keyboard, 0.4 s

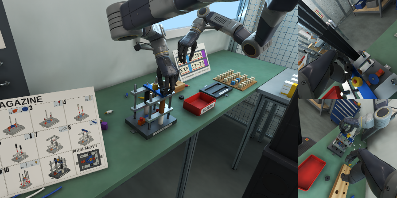R 214 355 997, -1 100 -1, -74 -1 -68, 43, tips 15 18 124, 23 75 125, 6 76 125, -10 40 66, -22 39 59. L 83 408 753, 0 100 0, -49 0 87, 23, tips 14 -30 123, 24 -68 125, 6 -67 124, -10 -40 63, -21 -39 57. Base. Camera 608, 3 52 86, 100 -5 0

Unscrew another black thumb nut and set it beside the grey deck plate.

R> a1 L> r1 s1 q48 x15 thumb 0 0 1 index 0 1 0 middle 0 1 0 ring 0 0 -4 little 0 0 -3
